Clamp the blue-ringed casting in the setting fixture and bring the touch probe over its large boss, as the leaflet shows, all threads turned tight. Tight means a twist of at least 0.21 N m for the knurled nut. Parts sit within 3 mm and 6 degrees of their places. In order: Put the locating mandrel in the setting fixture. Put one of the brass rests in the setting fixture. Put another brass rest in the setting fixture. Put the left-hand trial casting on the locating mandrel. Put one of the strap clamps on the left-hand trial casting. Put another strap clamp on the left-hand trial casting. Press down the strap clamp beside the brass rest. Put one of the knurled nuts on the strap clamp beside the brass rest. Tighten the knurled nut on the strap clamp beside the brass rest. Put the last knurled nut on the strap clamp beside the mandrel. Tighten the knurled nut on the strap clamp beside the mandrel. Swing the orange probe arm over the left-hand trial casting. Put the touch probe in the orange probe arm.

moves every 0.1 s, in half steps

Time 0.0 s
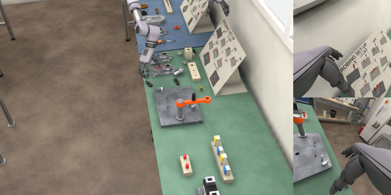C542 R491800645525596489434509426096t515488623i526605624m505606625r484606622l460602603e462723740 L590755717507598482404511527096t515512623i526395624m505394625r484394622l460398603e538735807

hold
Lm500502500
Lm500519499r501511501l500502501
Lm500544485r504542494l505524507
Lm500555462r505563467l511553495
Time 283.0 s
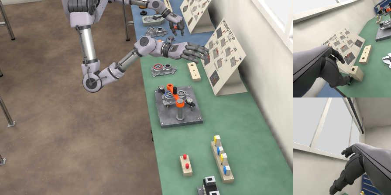C542 R546718557586544473525419446096t515488623i526605624m505606625r484606622l460602603e424748563 L536795734527593476422536552026t515482624i523425625m505457574r489460566l473463559e428737766

L546562527461454527500
L545562528459456528500
L546566529455456530500
L547568528455460530500
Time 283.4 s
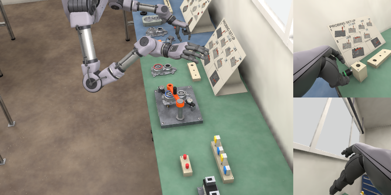C542 R546718557586544473525419446096t515488623i526605624m505606625r484606622l460602603e424748563 L546809739519587454404527511026t515482624i523425625m505457574r489460566l473463559e439743757

L543564527459466528500
L534552522466472524500
L521536516477480517500
L509520508489490509500
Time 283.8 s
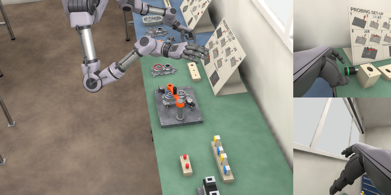C542 R546718557586544473525419446096t515488623i526605624m505606625r484606622l460602603e424748563 L553820743516575436401509486026t515482624i523425625m505457574r489460566l473463559e456743751

hold
hold
hold
L511512491
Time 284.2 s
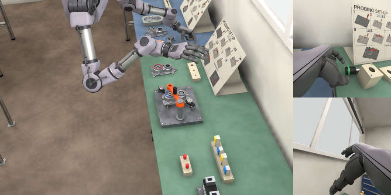C542 R546718557586544473525420446096t515488623i526605624m505606625r484606622l460602603e424748563 L553821743516575435401508485026t515482624i523425625m505457574r489460566l473463559e457743751

L521526481501500498500
L525530474
L517528475
L510526479
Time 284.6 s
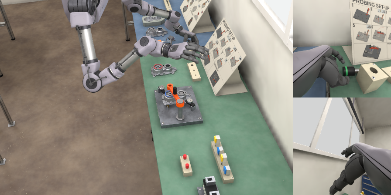C542 R546718557586544473525419446096t515488623i526605624m505606625r484606622l460602603e424748563 L558826738517575435402509485026t515482624i523425625m505457574r489460566l473463559e467742745

L506518484
L502510491
L500504497
hold
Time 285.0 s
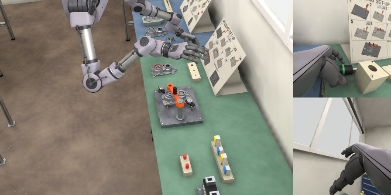C542 R546718557586544473525420446096t515488623i526605624m505606625r484606622l460602603e424748563 L558829736517575436402509485026t515482624i523425625m505457574r489460566l473463559e472741743

hold
Lt500497500i500503500
Lt500495500i500504500
Li500504500
Lt500496500i500504500
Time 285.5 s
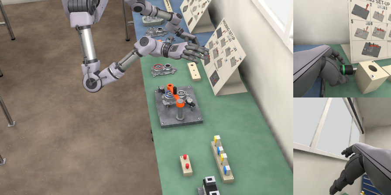C542 R546718557586544473525420446096t515488623i526605624m505606625r484606622l460602603e424748563 L558829736517575436402509485020t515478624i523429625m505457574r489460566l473463559e472741743

Lt500497500i500504500
Li500504500
Lt500502500i500504500
Li500502500
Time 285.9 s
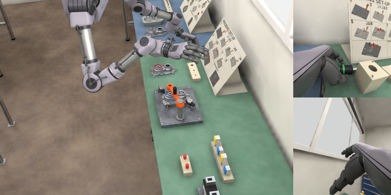C542 R546718557586544473525420446096t515488623i526605624m505606625r484606622l460602603e424748563 L558829736517575436402509485018t515478624i522433626m505457574r489460566l473463559e472741743

Lt501492499i500507498m500500499r500500499l500500499
Lt501484497i499513496m500500497r500500497l500500497
Lt501489498i500508497
Lt501490498i499509497m500500497r500500497
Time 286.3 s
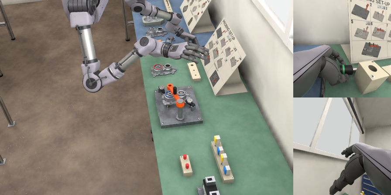C542 R546718557586544473525420446096t515488623i526605624m505606625r484606622l460602603e424748563 L558829736516575436402509485015t515476624i522434625m505457571r489460563l473463557e472741743

Lm500500497r500500497l500500498
Lt501490498i499510498m500500497l500500498
Lt501489498m500500497r500500497l500500498
L500490500t501488498i499511497m500500497l500499498
L500470500i499512496m500500497r500499497l500499498
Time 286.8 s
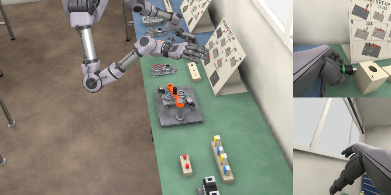C542 R546718557586544473525420446096t515488623i526605624m505606625r484606622l460602603e424748563 L558828736516575436402509485015t514475624i522434625m505456567r489460560l473462554e470742743

L500448500t503486497i499514496m500500497r500499497l500499498
L500430500501502498500m500500497l500499498
L496422486505512494500t504484496i499515495m500499498r500499498
L490420465510528488500t504481495i499517494l500499499
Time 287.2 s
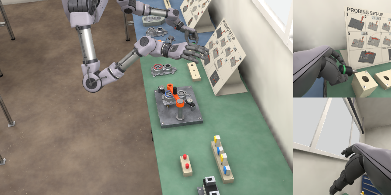C542 R546718557586544474525420446096t515488623i526605624m505606625r484606622l460602603e424748563 L558814735515576437401510489014t514475624i522436625m505456564r488458557l473461552e455745748

L486428449516542482500t504479494i498519493m500499499r500498499l500499499
L485438442520550477500t504477493i498521492
L482446439518554473500
L480454438518554470500
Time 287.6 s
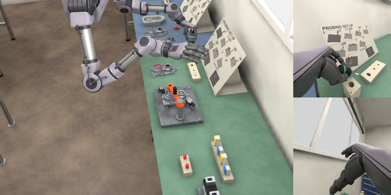C542 R546718557586544473525420446096t515488623i526605624m505606625r484606622l460602603e424748563 L554801723507583445407525526013t513474624i522436625m505455563r488457556l472460551e451745750

L480460440516552469500t505478494
L480466438515552468500
L479472439515552465500
L479480442513550464500
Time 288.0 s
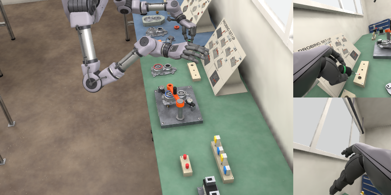C542 R546718557586544473525419446096t515488623i526605624m505606625r484606622l460602603e424748563 L549794711509588453432539562013t513474624i522436625m505455563r488457556l472460551e451746748

L479486442512550462500t506478493
L479492442508550460500
L479496445508548460500
L481498446507546461500
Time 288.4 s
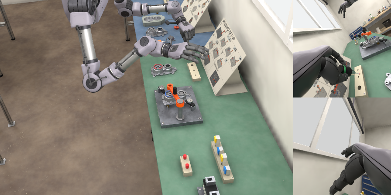C542 R546718557586544473525419446096t515488623i526605624m505606625r484606622l460602603e424748563 L545792698518588456472548583013t514474624i522436625m505455563r488457556l472460551e452749743

L484500454505538467500
L488502471501524477500
L492502485501514487500
L498500493501506496500
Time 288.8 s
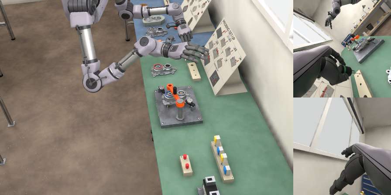C542 R546718557586544473525420446096t515488623i526605624m505606625r484606622l460602603e424748563 L542792691526585454498548588013t514474624i522436625m505455563r488457556l472460551e453750738

hold
hold
hold
B500500496
B500500487
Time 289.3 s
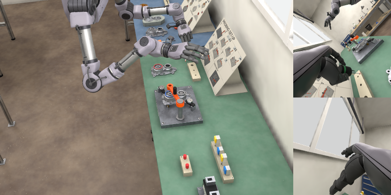C542 R546718556586544473525420446096t515488623i526605624m505606625r484606622l460602603e424748563 L542792690525585454500548588013t514474624i522436625m505455563r488457556l472460551e454750737

B500500473
B500500459
B500500447
B501500437
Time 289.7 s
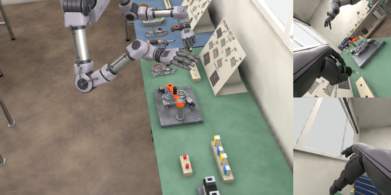C542 R533718542582544464518420443096t515488623i526605624m505606625r484606622l460602603e413748562 L546792676520585451509548587013t514474624i522436625m505455563r488457556l472460551e463750732

B501500431
B500500428
B500500427
B500500430
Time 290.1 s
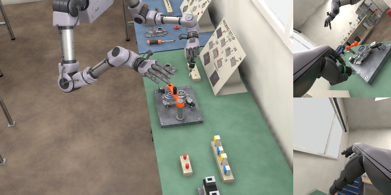C542 R506718519572544447506420441096t515488623i526605624m505606625r484606622l460602603e393748565 L547792648509585448528548583013t514474624i522436625m505455563r488457556l472460551e478750720

B501500435
B501500445
B500500455
B500500466
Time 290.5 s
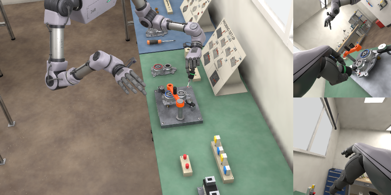C542 R481718506562544435496420441096t515488623i526605624m505606625r484606622l460602603e377748570 L543792625500585447542548577013t514474624i522436625m505455563r488457556l472460551e489750709

B500500479
hold
hold
hold
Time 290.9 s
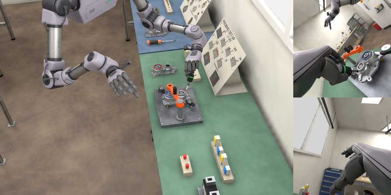C542 R476718503560544433493420441096t515488623i526605624m505606625r484606622l460602603e375748572 L542792620498585447545548576013t514474624i522436625m505455563r488457556l472460551e490750706

hold
hold
L484482494497508492500t506478493
L466460487492518482500
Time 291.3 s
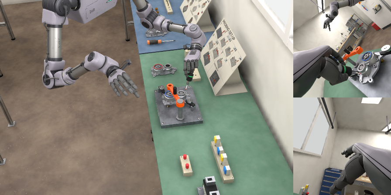C542 R476718504560544433493420441096t515488623i526605624m505606625r484606622l460602603e375748572 L540789619500584446550547573013t515474624i522436625m505455563r488457556l472460551e490750706

L446438480487530473500
L433426474483538464500
L421426469479540458500
L415438466476542455500
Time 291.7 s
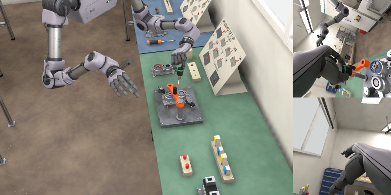C542 R476718503560544433493420441096t515488623i526605624m505606625r484606622l460602603e375748572 L525774613506575434579537549013t516474624i522436625m505455563r488457556l472460551e483753705

L417454468477540456500
L430476471480532462500
L458502482487520475500
L484520494t502478493
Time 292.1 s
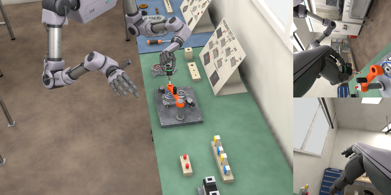C542 R476718503560544433493419441096t515488623i526605624m505606625r484606622l460602603e375748572 L513771608509564424594520528013t516474624i522436625m505455563r488457556l472460551e470756697

L500516500
hold
hold
L500500500
L500498503502500501500
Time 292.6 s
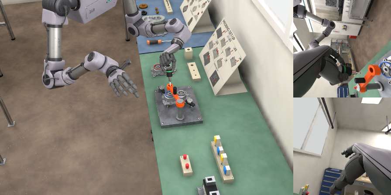C542 R476718503560544433493420441096t515488623i526605624m505606625r484606622l460602603e375748572 L513772608509565424594521528013t515474624i522436625m505455563r488457556l472460551e470756697

L498488511506496502500
L497476524516492503500
L496466541524486505500
L494462553530482508500
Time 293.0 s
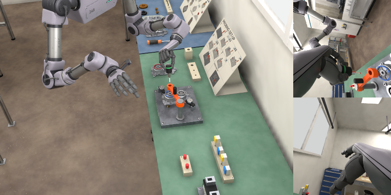C542 R476718503560544433493419441096t515488623i526605624m505606625r484606622l460602603e375748572 L512768613511573432591520536013t515474624i522436625m505455563r488457556l472460551e470756700

L491472556532478509500
L492484552530476508500
L494494540523482507500
L498496527515488505500
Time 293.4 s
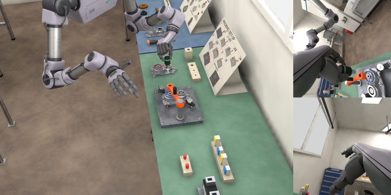C542 R476718503560544433493420441096t515488623i526605624m505606625r484606622l460602603e375748572 L511764625516586451583515554013t515474624i522436625m505455563r488457556l472460551e468756706

L499498513507494501500
hold
L498500499
hold
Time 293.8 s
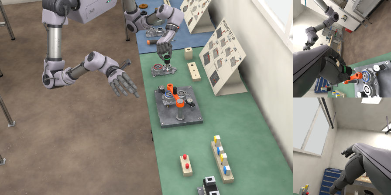C542 R476718503560544433493420441096t515488623i526605624m505606625r484606622l460602603e375748572 L511764627517588455581514556013t515474624i522436625m505455563r488457556l472460551e468756707

B501499500
B507493500
B518483500
B527474500
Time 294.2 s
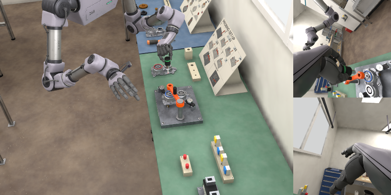C542 R477718497560544433493420441096t515488623i526605624m505606625r484606622l460602603e375748567 L511764621517588455581514556013t515474624i522436625m505455563r488457556l472460551e468756702

B530471500
B525476500
B513487500
hold
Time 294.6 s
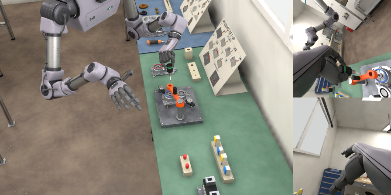C542 R478717484560544433493419441096t515488623i526605624m505606625r484606622l460602603e377748553 L513764607517588454581514556013t515474624i522436625m505455563r488457556l472460551e470756688

hold
hold
hold
hold
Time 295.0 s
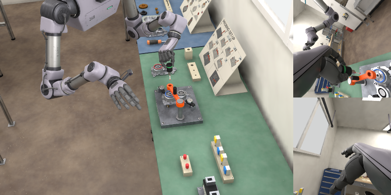C542 R478718485560544433493419441096t515488623i526605624m505606625r484606622l460602603e377748554 L513764609517588455581514556013t515474624i522436625m505455563r488457556l472460551e470756688

L500516500
L498534499
L497536497
L497528500
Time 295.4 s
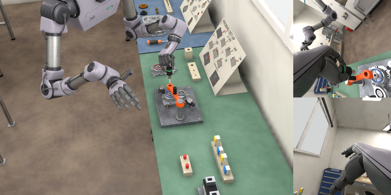C542 R478718485560544433493420441096t515488623i526605624m505606625r484606622l460602603e377748554 L512771608516588454581514556013t515474624i522436625m505455563r488457556l472460551e467756688

L497514500
L500504500
hold
hold
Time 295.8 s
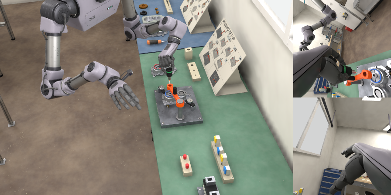C542 R478718485560544433493420441096t515488623i526605624m505606625r484606622l460602603e377748554 L512772608516588455581514556013t515474624i522436625m505455563r488457556l472460551e466756687

hold
hold
L500512500510500501500
L501524498518500500500
L500530497513500501500
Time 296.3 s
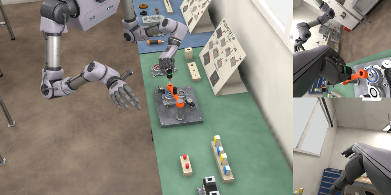C542 R478718485560544433493419441096t515488623i526605624m505606625r484606622l460602603e377748554 L513775608516591461581510557013t515474624i522436625m505455563r488457556l472460551e464757682

L500532500
L500532503
L500528500
L500516500
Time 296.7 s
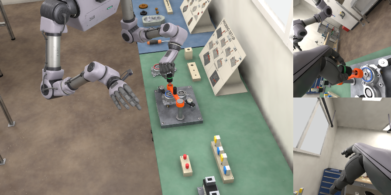C542 R478718485560544433493420441096t515488623i526605624m505606625r484606622l460602603e377748554 L513782608516591462581509557013t515474624i522436625m505455563r488457556l472460551e462757681

hold
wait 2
L499502502
L500506500
L500506500
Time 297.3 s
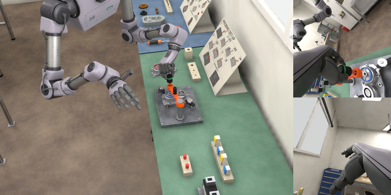C542 R478718485560544433493420441096t515488623i526605624m505606625r484606622l460602603e377748554 L513783608516591462581509557013t515474624i522436625m505455563r488457556l472460551e462757681

L500504500
L500504500
L500504500
L500504500
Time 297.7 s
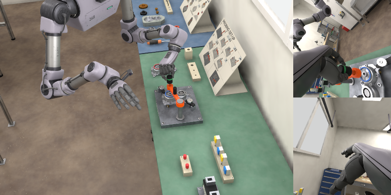C542 R478718485560544433493420441096t515488623i526605624m505606625r484606622l460602603e377748554 L513784608516591462581509557013t515474624i522436625m505455563r488457556l472460551e462757681

L502504501
L500504500
L500506500t505477492i498520492
L500508500
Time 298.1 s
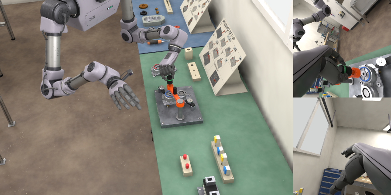C542 R478718485560544433493419441096t515488623i526605624m505606625r484606622l460602603e377748554 L513785608516591462581509557013t515474624i522436625m505455563r488457556l472460551e461757681

L502510501
L500510500
L500508500
L500508500
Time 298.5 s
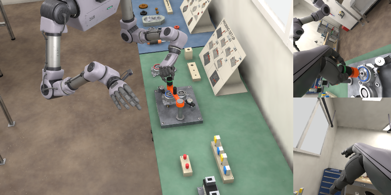C542 R478718485560544433493419441096t515488623i526605624m505606625r484606622l460602603e377748554 L513787608516591462581509557013t515473624i522435625m505455563r488457556l472460551e461757681

L500510500
L500510500t503478493i498521492
L500508500
L500506500
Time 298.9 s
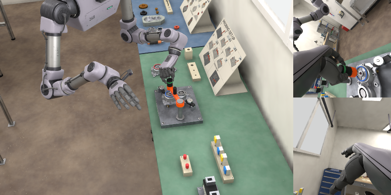C542 R478718485560544433493420441096t515488623i526605624m505606625r484606622l460602603e377748554 L513790608516591462581509557013t515473624i522435625m505455563r488457556l472460551e461757681

hold
hold
L500500500
hold
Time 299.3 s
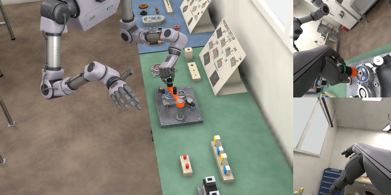C542 R478718485560544433493420441096t515488623i526605624m505606625r484606622l460602603e377748554 L513790608516591462581509557013t514473624i522435625m505455563r488457556l472460551e461757681

L500500500
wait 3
Lt503489498i499511497
Lt500501500i500501500
Li500499500
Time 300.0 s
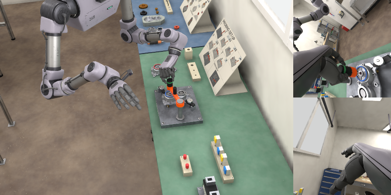C542 R478718485560544433493420441096t515488623i526605624m505606625r484606622l460602603e377748554 L513790608516591462581509557015t514475624i522435626m505455563r488457556l472460551e461757681

hold
Lt500500499i500499500
Li500499500
Lt500504500i500495500m500500501
Lt501509501i501491500m500501505r500502504l500501504
Lt501507501i501493500m500500506r500503506
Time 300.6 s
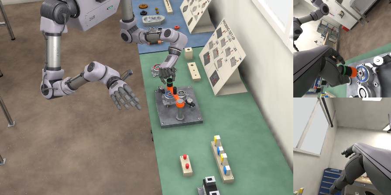C542 R478718485560544433493420441096t515488623i526605624m505606625r484606622l460602603e377748554 L513790608516591462581509557024t515481624i523427626m505456566r488458558l472461553e461757681

Lm500500506r500502507l500501505
Lm500500506r500501506l500501505
Lt500499500m500501505r500501504
L500492503t500499500r500501503l500501503
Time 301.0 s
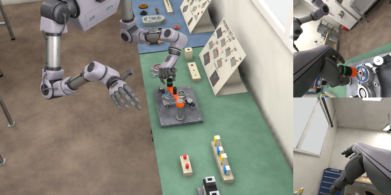C542 R478718485560544433493419441096t515488623i526605624m505606625r484606622l460602603e377748554 L513789609516591462581509557027t515483624i523425626m505456573r489460565l473462558e461757681

L499480504m500500502
L496466507r500500501
L495456509
L496460507
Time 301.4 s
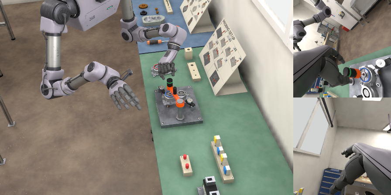C542 R478718485560544433493420441096t515488623i526605624m505606625r484606622l460602603e377748554 L512782610516591462581509557027t515482624i523425626m505456574r489460566l473462559e461757683

L499472504
L499482504
hold
hold
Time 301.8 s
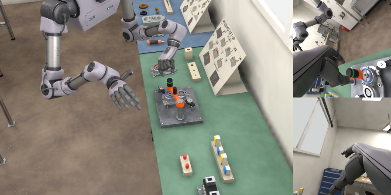C542 R478718485560544433493420441096t515488623i526605624m505606625r484606622l460602603e377748554 L512778611516591462581509557027t515482624i523425626m505456574r489460566l473462559e463756684

hold
hold
L514492512
L529482528
L549474548500502497500
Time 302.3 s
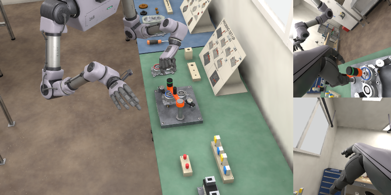C542 R478718485560544433493420441096t515488623i526605624m505606625r484606622l460602603e377748554 L515777614516591463581509557026t515482624i523425626m505456574r489460566l473462559e468755690

L561474558
L564482564
L558496558500498503500
L543504542
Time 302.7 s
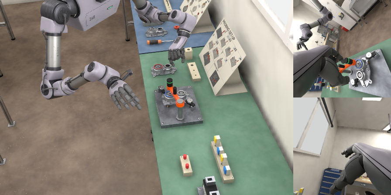C542 R478718485560544433493420441096t515488623i526605624m505606625r484606622l460602603e377748553 L527773626517591463582508557026t515482624i523425626m505456574r489460566l473462559e489743715

L529504528
L514502512
hold
L500500500
